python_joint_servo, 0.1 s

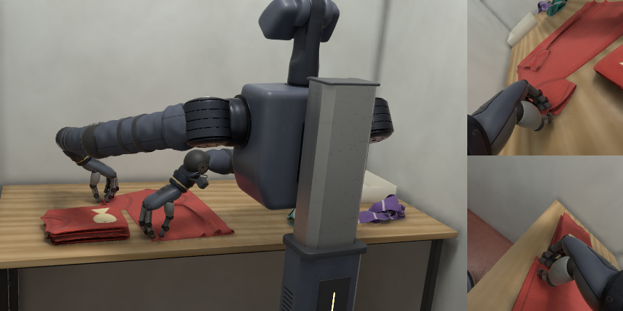R joints 59 -8 -92 92 51 -55 13, 298 259 16, 0 3 -100, 1 100 3, 11, tips 15 32 124, 21 57 126, 4 58 125, -13 56 122, -27 59 109. L joints 68 37 -71 36 114 -83 -100, 611 337 15, 0 -2 -100, 1 100 -2, 9, tips 15 -32 124, 21 -55 125, 4 -58 125, -13 -60 121, -28 -61 109. Torso joints 650. Base. Camera -1074 692 610, 88 -41 -24, -41 -91 7
right.servo_j([1.025, -0.136, -1.612, 1.605, 0.894, -0.957, 0.221])
right.gripper.move(0.011)
right.move_thumb(0.015, 0.032, 0.124)
right.move_index(0.021, 0.057, 0.126)
right.move_middle(0.004, 0.058, 0.125)
right.move_ring(-0.013, 0.056, 0.122)
right.move_little(-0.027, 0.059, 0.109)
left.servo_j([1.185, 0.653, -1.247, 0.629, 1.992, -1.454, -1.743])
left.gripper.move(0.009)
left.move_thumb(0.015, -0.032, 0.124)
left.move_index(0.021, -0.055, 0.125)
left.move_middle(0.004, -0.058, 0.125)
left.move_ring(-0.013, -0.060, 0.121)
left.move_little(-0.028, -0.061, 0.109)
torso.move(0.650)
base.move(0.000, 0.000, 0.000)

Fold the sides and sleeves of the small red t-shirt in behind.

right.servo_j([1.023, -0.135, -1.614, 1.601, 0.894, -0.954, 0.218])
right.gripper.move(0.001)
right.move_thumb(0.015, 0.037, 0.124)
right.move_index(0.021, 0.051, 0.126)
right.move_middle(0.004, 0.053, 0.125)
right.move_ring(-0.013, 0.050, 0.122)
right.move_little(-0.027, 0.054, 0.109)
left.servo_j([1.185, 0.647, -1.246, 0.624, 1.991, -1.452, -1.744])
left.gripper.move(0.003)
left.move_thumb(0.015, -0.036, 0.124)
left.move_index(0.021, -0.052, 0.125)
left.move_middle(0.004, -0.055, 0.125)
left.move_ring(-0.013, -0.055, 0.121)
left.move_little(-0.028, -0.056, 0.109)
